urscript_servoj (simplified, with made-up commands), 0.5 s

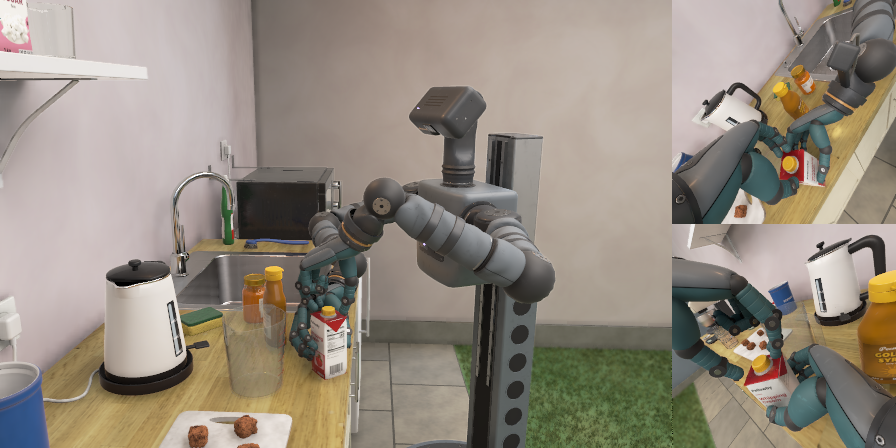R joints 80 -1 -93 89 -160 45 -39, 451 275 52, 1 87 -48, 100 -1 0, 45, tips 16 14 125, 21 73 125, 4 76 125, -13 75 121, -28 71 109. L joints 85 69 -56 93 103 -85 -20, 447 280 125, 0 0 -100, -69 72 0, 37, tips 15 -20 124, 24 -72 125, 6 -73 125, -10 -40 66, -22 -39 60. Torso joints 538. Camera 700 1120 474, -29 -93 -23, -95 30 0
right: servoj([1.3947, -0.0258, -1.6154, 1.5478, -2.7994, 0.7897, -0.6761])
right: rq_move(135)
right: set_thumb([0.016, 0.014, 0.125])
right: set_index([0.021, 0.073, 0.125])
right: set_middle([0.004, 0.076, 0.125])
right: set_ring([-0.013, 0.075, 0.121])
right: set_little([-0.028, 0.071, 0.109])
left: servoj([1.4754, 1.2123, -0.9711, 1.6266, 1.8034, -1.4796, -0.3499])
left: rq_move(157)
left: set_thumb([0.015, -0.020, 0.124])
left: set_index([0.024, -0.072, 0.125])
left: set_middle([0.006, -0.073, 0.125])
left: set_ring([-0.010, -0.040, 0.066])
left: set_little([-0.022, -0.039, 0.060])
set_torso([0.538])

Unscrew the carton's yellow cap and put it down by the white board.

right: servoj([1.3925, -0.0262, -1.6178, 1.5441, -2.7966, 0.7887, -0.6768])
right: rq_move(175)
right: set_thumb([0.014, 0.036, 0.121])
right: set_index([0.021, 0.062, 0.123])
right: set_middle([0.004, 0.069, 0.124])
right: set_ring([-0.012, 0.073, 0.121])
right: set_little([-0.028, 0.070, 0.109])
left: servoj([1.4591, 1.2293, -0.9748, 1.6545, 1.7832, -1.4490, -0.3060])
left: rq_move(202)
left: set_thumb([0.016, -0.034, 0.122])
left: set_index([0.023, -0.064, 0.124])
left: set_middle([0.006, -0.065, 0.124])
left: set_ring([-0.010, -0.040, 0.065])
left: set_little([-0.021, -0.039, 0.060])
